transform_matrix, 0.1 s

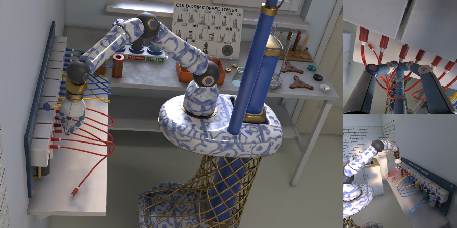R 586 237 193, 11 -1 -99, -17 -99 -1, 1, tips 0 -13 145, 6 4 142, -5 4 142. Base. Camera 508 1518 1253, -17 -79 -59, -98 11 14
matrix: 0.980 -0.169 0.109 0.586 -0.169 -0.986 -0.013 0.237 0.110 -0.006 -0.994 0.193; gripper: 0.001; thumb: 0.000 -0.013 0.145; index: 0.006 0.004 0.142; middle: -0.005 0.004 0.142
base: 0.000 0.000 0.000

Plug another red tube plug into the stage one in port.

matrix: 0.979 -0.171 0.111 0.592 -0.170 -0.985 -0.013 0.237 0.112 -0.007 -0.994 0.192; gripper: 0.000; thumb: 0.000 0.000 0.139; index: -0.003 -0.002 0.136; middle: 0.005 -0.002 0.136
